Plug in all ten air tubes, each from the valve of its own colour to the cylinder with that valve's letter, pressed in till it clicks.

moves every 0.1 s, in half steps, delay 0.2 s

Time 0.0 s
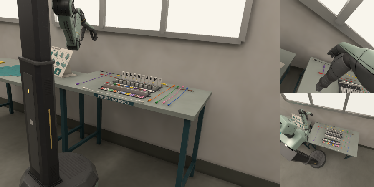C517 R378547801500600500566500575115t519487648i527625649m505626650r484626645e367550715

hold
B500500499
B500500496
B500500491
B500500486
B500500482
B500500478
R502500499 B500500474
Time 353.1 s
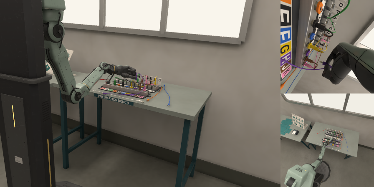C517 R501603666594523476526497597000t523543629i525566631m508554576r487551568e401613578

R502520499500492500500t502516491i504484490
R500512500t501512494i503488493m500500499r499501499
R500504500t500508496i502491495
hold
Rt500509496
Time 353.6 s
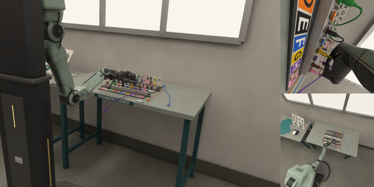C517 R501609666595524482520497598000t523542629i526566631m508554575r486552567e400614575

Rt501509496
hold
hold
R499504503502500499500
R499510506
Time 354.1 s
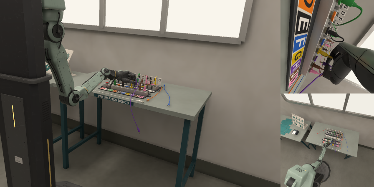C517 R501609666595523482520496598000t522542629i525566631m508554575r486552567e400614575

R499512506501498497500
R499512503501498494500
R500512500m500500501r501499501
R498510501
R500510500t501511495i502489494
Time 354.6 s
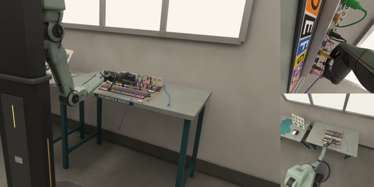C517 R501611667596521483519495598000t522542629i525566631m508554575r486552567e400614574

R500510500t501513494i502487493
Rt502515493i502485491
R498506501t502517492i503484490
Rt503518490i504482488
Rt503519489i503481487
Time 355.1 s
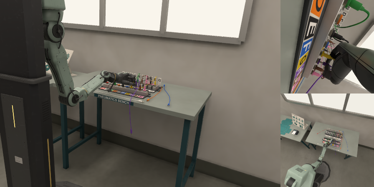C517 R501613667596521483519495598000t522543629i526566632m508554576r487551568e400614574

hold
hold
hold
hold
R499506498t503522488i505479486
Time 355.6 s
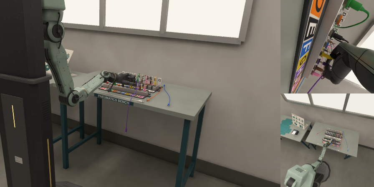C517 R501613667596521483519495598000t522543629i525566632m508554576r487551568e400614574

R499508498t503523486i505477484
R500508500t504524486
hold
Ri505477483
hold
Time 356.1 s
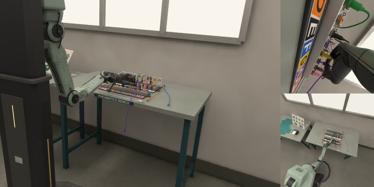C517 R501613667596522483519495598000t522543629i525566632m508554576r487551568e400614574

hold
hold
hold
R500510500t505526484i506474481
R500514500t505528482i506473479
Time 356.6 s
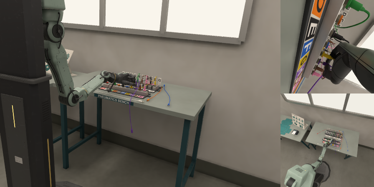C517 R501613667596522483519495598000t521543629i525566632m508554576r487551568e400614574

R498518501t505529482
R498520501i507472478
R500522500
R500524500t506529481
hold
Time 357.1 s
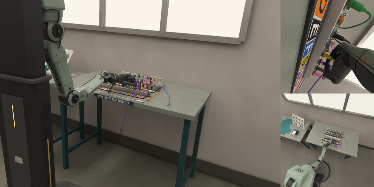C517 R501614667596521483519494598000t520543629i524566632m508555577r487551568e400614574

hold
hold
R498518501
hold
R498512501t506528482i506473479
